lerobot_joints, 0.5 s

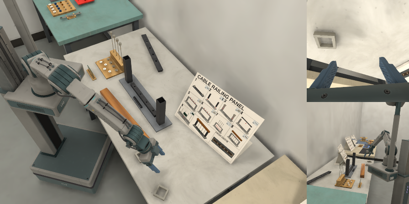R joints 36 61 21 76 -15 16 -15, 748 -246 125, 53 -1 -85, 3 100 1, 83. Torso joints 604. Base. Camera 849 -771 1220, -15 62 -77, 97 24 0
{"j1.pos": 35.6, "j2.pos": 61.3, "j3.pos": 21.3, "j4.pos": 75.8, "j5.pos": -14.6, "j6.pos": 16.2, "j7.pos": -14.8, "grip.pos": 75, "t1.pos": 603.8, "forward.pos": 0.0, "left.pos": 0.0, "turn_left.pos": 0.0}

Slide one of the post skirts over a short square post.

{"j1.pos": 37.8, "j2.pos": 73.0, "j3.pos": 18.2, "j4.pos": 64.3, "j5.pos": -12.9, "j6.pos": 6.6, "j7.pos": -12.6, "grip.pos": 78, "t1.pos": 603.8, "forward.pos": 0.0, "left.pos": 0.0, "turn_left.pos": 0.0}
